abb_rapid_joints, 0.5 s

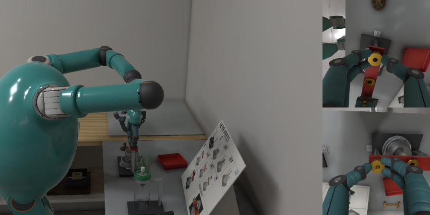R joints 102 65 -84 129 96 -78 5, 352 -139 953, 0 0 -100, 18 98 1, 16, tips 0 -16 145, 12 16 146, -12 17 146. L joints 104 38 -80 106 -85 83 83, 392 2 951, 0 0 -100, 99 -11 0, 16, tips 0 17 144, 12 -16 146, -12 -17 146. Torso joints 468. Base. Camera -222 -1668 1655, 39 86 -32, 92 -40 5
T_ROB_R: MoveAbsJ [101.7,64.7,-83.7,128.6,95.5,-77.9,5.3], vmax, fine, tool0;
T_ROB_R: g_MoveTo 15.9;
T_ROB_R: Set_thumb [0.0,-16.5,144.7];
T_ROB_R: Set_index [11.5,16.1,145.9];
T_ROB_R: Set_middle [-11.5,16.9,146.2];
T_ROB_L: MoveAbsJ [103.5,38.1,-79.9,105.9,-84.9,83.2,82.6], vmax, fine, tool0;
T_ROB_L: g_MoveTo 16.3;
T_ROB_L: Set_thumb [0.0,17.0,144.4];
T_ROB_L: Set_index [11.5,-16.2,145.9];
T_ROB_L: Set_middle [-11.5,-16.6,146.1];
Set_torso [468.0];
Set_base [0.0,0.0,0.0];

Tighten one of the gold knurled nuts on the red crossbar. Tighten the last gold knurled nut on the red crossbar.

T_ROB_R: MoveAbsJ [102.7,64.5,-84.9,128.8,95.6,-77.2,68.9], vmax, fine, tool0;
T_ROB_R: g_MoveTo 1.3;
T_ROB_R: Set_thumb [0.0,6.5,133.1];
T_ROB_R: Set_index [11.5,-2.0,138.8];
T_ROB_R: Set_middle [-11.5,-1.5,138.5];
T_ROB_L: MoveAbsJ [101.8,37.4,-77.8,105.9,-86.1,85.0,21.5], vmax, fine, tool0;
T_ROB_L: g_MoveTo 1.5;
T_ROB_L: Set_thumb [0.0,-5.0,133.4];
T_ROB_L: Set_index [11.5,1.7,138.7];
T_ROB_L: Set_middle [-11.5,1.3,138.1];
Set_base [0.3,0.0,0.0];
